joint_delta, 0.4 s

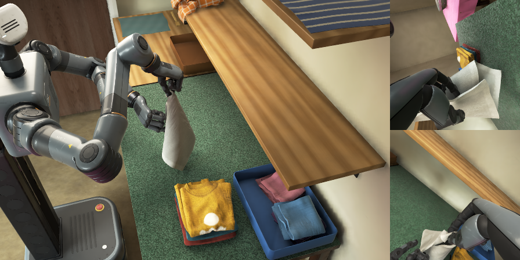R joints 74 73 -44 129 74 -93 70, 527 -137 344, 0 0 -100, 100 1 0, 0, tips 16 37 124, 24 52 125, 6 45 63, -14 43 56. L joints 41 36 -63 127 5 -48 -22, 506 -112 190, 89 -17 -42, 18 98 -1, 15, tips 17 -25 124, 25 -68 125, 6 -44 75, -13 -40 67. Torso joints 572. Base. Camera 337 -1094 1070, 20 71 -68, 96 -29 -2

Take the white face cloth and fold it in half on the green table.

R500500500500500500500501t503519493i498482492m500500500r500500500 L501500501489503511498500t500500500i500500500m500500500r500500500 B500500500
